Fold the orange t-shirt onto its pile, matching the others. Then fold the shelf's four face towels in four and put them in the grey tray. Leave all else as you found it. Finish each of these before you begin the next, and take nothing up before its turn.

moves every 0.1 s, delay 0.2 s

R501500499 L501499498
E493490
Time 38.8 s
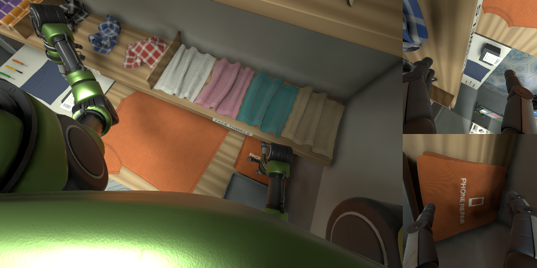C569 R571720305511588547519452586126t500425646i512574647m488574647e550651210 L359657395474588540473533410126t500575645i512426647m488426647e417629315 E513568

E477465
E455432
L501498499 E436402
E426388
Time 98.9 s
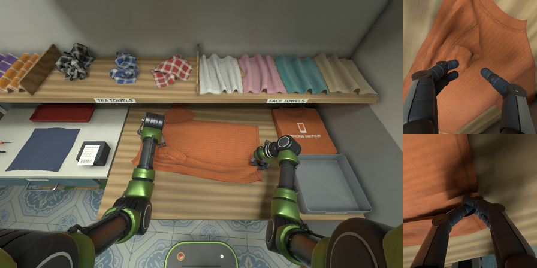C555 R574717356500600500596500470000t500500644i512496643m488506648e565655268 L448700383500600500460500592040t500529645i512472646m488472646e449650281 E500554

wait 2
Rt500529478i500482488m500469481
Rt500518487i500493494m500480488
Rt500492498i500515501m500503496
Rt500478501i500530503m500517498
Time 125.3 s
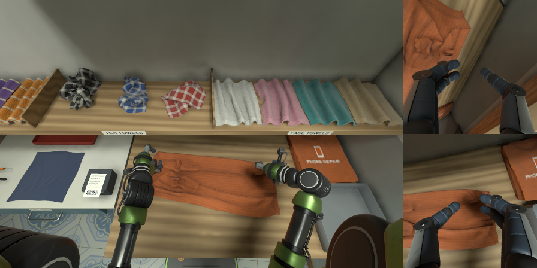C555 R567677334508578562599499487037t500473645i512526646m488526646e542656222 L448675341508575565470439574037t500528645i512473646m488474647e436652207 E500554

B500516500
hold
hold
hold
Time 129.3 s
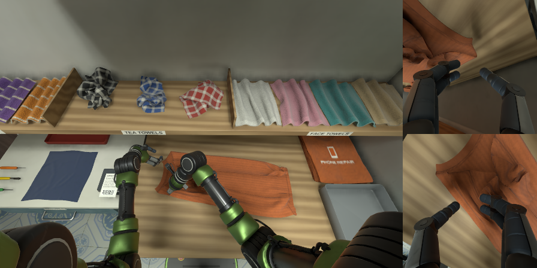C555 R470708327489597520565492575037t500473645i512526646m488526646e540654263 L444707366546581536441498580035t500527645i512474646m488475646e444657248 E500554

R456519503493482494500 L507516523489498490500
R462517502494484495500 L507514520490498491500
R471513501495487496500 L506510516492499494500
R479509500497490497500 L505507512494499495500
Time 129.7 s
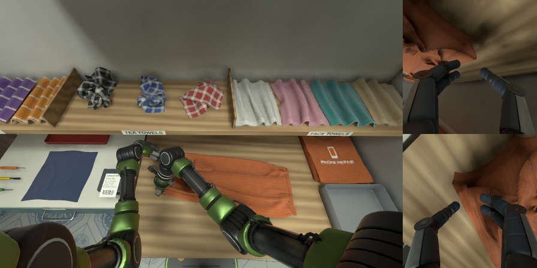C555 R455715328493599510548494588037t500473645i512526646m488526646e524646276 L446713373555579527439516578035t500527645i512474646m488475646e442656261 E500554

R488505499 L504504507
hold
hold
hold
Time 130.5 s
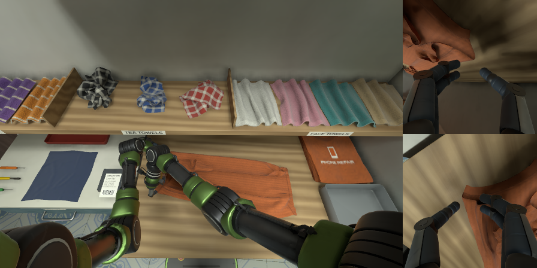C555 R448719328495600506538496593036t500473645i512526646m488526646e517640282 L448716377559578522440524576034t500527645i512475646m488475646e441654268 E500554

R500509496t500508498i500494499m500494499 L498500499500500498500t500493498i500505499m500506499
R500512496499502500500t500501500i500499500m500498500 L497500499500499497500t500499500i500501500m500501500
R501514496t500507498i500494499m500494499 L496500499500499497500t500493498i500505499m500506498
R501514497t500498501i500501501m500500501 L496501499500500497500t500502502i500499501m500498501
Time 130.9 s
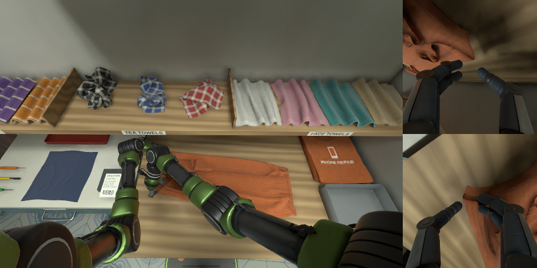C555 R448722327496600505538497592024t500480645i512521646m488521646e516639282 L447716377560577522440526576023t500520644i512480646m488480646e440654268 E500554

R501513498 L497501499t500502501
R501511499 L497501499500500498500m500497501
R501508499i500501500m500501500
hold
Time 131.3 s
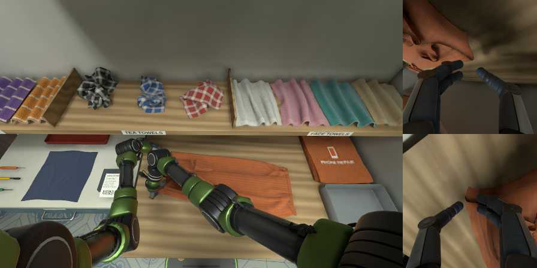C555 R448726326496600505539497592025t500478645i512521647m488520647e515638283 L446717377563575522441528576025t500522645i512479647m488479647e440654269 E500554

hold
hold
Rm500501500
hold
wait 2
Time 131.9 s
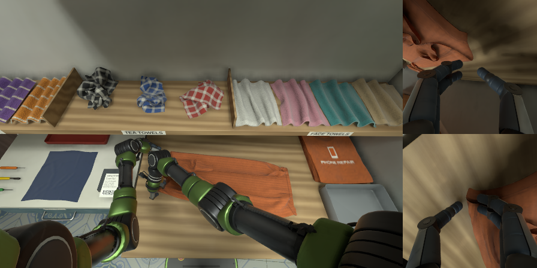C555 R448728326496600505539497592026t500478645i512521647m488521646e514637284 L446717377563574522441528576026t500522645i512479647m488479647e440654269 E500554

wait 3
Rm500501500
R501500499
R501501499
R501502499
R501502499m500501501
R501503500
R501503500
Rm500502501
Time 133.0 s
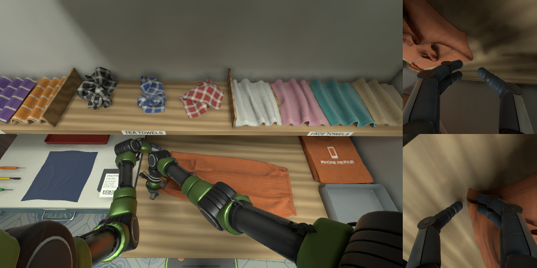C555 R448728326496600505539497592026t500478645i512521647m488521646e514637284 L446717377563574522441528576026t500522645i512479647m488479647e440654269 E500554

hold
R501501498500500500500 L501499500
Rm500504502
hold
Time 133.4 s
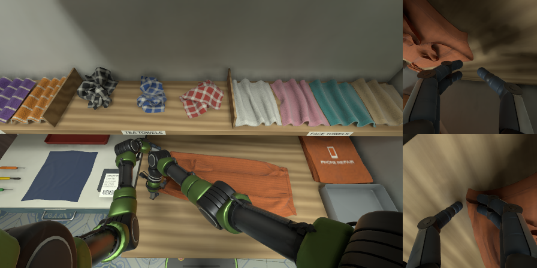C555 R448729327496600505539497592026t500478645i512521647m488520646e513636285 L446717378563574522441528576026t500522645i512479647m488479647e439654269 E500554

hold
Rm500504502
Rt500504500i500496500m500498501
R502501500t500505500i500495500m500496501
R502501501t500505500i500495500m500496500
R502501501t500505500i500495500m500495500
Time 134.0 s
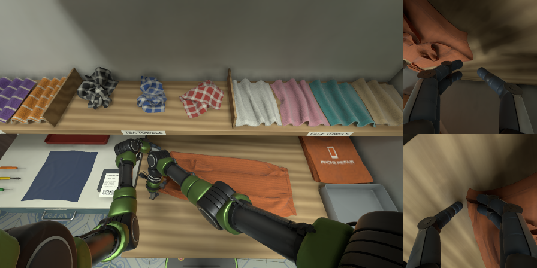C555 R448728327496600505539496592023t500480645i512520647m488520646e513637285 L446717378563574522441528576026t500522645i512479647m488479647e439654269 E500554

R502501501t500505500i500495500m500495500
R502501501t500505500i500495500
R503501501t500505500i500495500m500496501
Rt500505500i500495500m500496501
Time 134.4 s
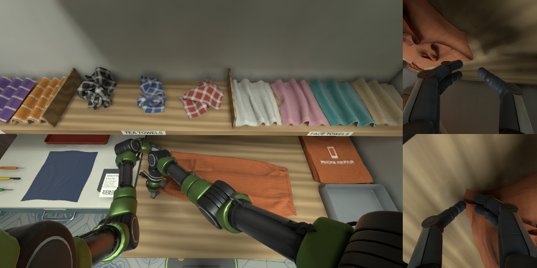C555 R448728328496600505539497592013t500485645i512515647m488516646e513636285 L446717378563574522441528576026t500522645i512479647m488479647e439654269 E500554

R503501501t500505500i500495500m500496501
Rt500506500i500494500m500495500
R502502500t500506500i500494500m500495500
Rt500506500i500494500m500495500
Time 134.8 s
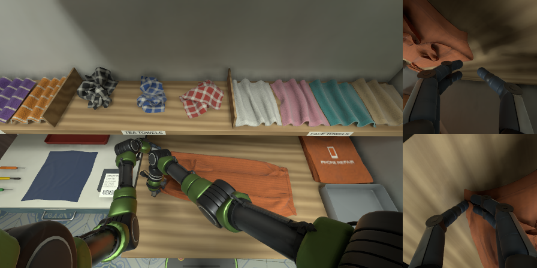C555 R448728329496600505539497592002t500491646i512508647m488511647e513636286 L446717378563574522441528576026t500522645i512479647m488479647e439654269 E500554

Rt500506499i500494499m500501500
Rt500514493i500489495m500490496
Rt500526483i500479488m500480490
Rt500533474i500473482m500472485
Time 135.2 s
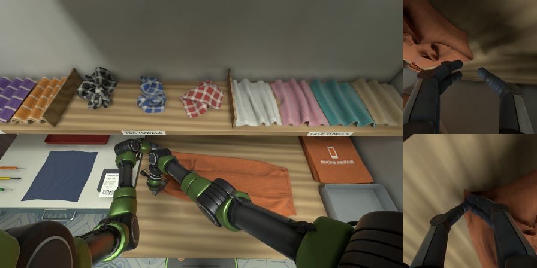C555 R449728329496600505539497592000t500495647i512504647m488509646e513635286 L446717377563574522441528576026t500522645i512479647m488479647e439654269 E500554

Rt500532476i500475484
hold
hold
R502499498500500502500i500480487
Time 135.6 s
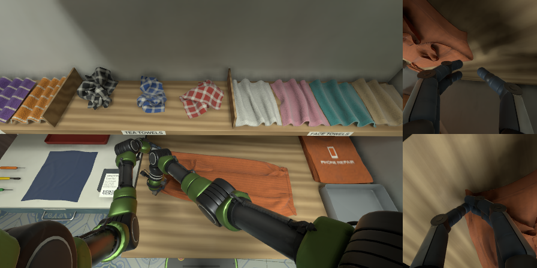C555 R449728329496600505539497592000t500498644i512497644m488509645e513635286 L446717378563574522441528576026t500522645i512479647m488479647e440654269 E500554

R502497498500500503500
R502494498501501505500
R502490498501501507500
R502489498501501507500
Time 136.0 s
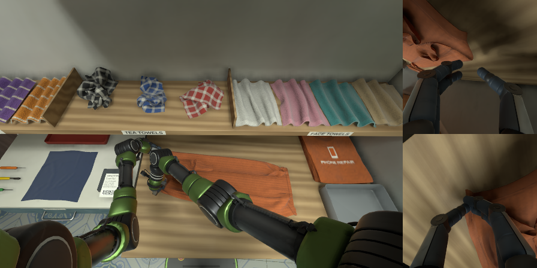C555 R449728329494600505540498592000t500498644i512497644m488509646e515637285 L446717378563574522441528576026t500522645i512479647m488479647e440654269 E500554

R502490499501500506500
hold
R501497499
hold
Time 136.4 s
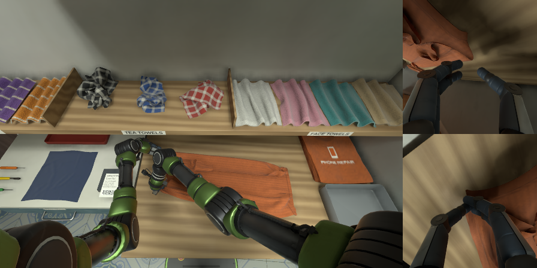C555 R449725329487599506540499592000t500498644i512497644m488509646e519641281 L446717377563574522441528576026t500522645i512479647m488479647e440654269 E500554

hold
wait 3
R501499499500500502500 L503500498500502502500t500503500i500497500m500497500
R501499499500501504500 L504500498501503504500
R501499500500501506500 L507502498501506508500t500503500i500497500m500497500
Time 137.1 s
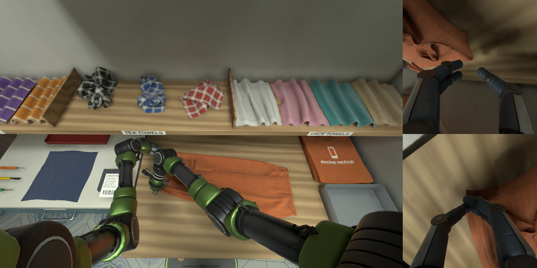C555 R449725329487599507540499592000t500498644i512497644m488509646e520642281 L446717377563575522441528576027t500523645i512478647m488479647e440654269 E500554

R502499499501501508500 L509502498502508511500
R502499499501501511500 L511503497503511514500
R503500498501501513500 L513504497504513516500
R503500499501501515500 L513505497504514518500
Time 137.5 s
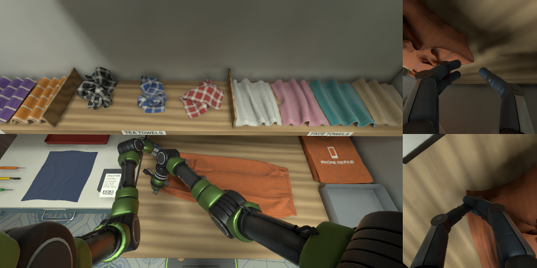C555 R449725329481598507541502591000t500498644i512497644m488509646e522643280 L448718377558579519444522580033t500526645i512476647m488476647e440654268 E500554

R503500499501501515500 L513506497504515519500
R502500499501501514500 L512506497503515520500
R502499499501501513500t500530478 L510505498501515520500
R502500499501502512500 L510505498498515520500
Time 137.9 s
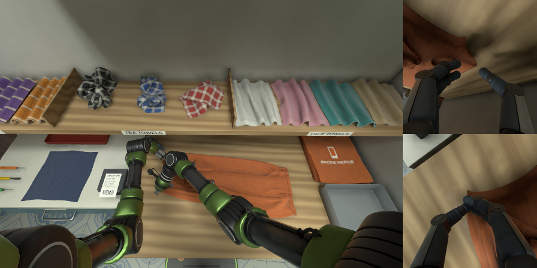C555 R449725329466594508541507591000t500498644i512497644m488509646e527647277 L451720376544589514454508588033t500526645i512476647m488476647e442654268 E500554

R502500499501502511500 L509504498497515519500
R502501499500502511500 L509504498496515519500
R501501499500502511500 L508504499496515519500
R501501499500502511500 L507505499496515520500
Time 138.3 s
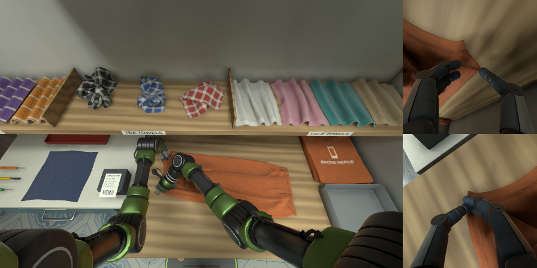C555 R449725329453588510542512590000t500499644i512497644m488509646e532649274 L454722375523597506470501595033t500526645i512476647m488476647e445654270 E500554

R501500499500502510500 L506507499496514519500
R501500499501502508500 L504509499497510514500
R501499499501501506500 L502510499
L501510499500503504500
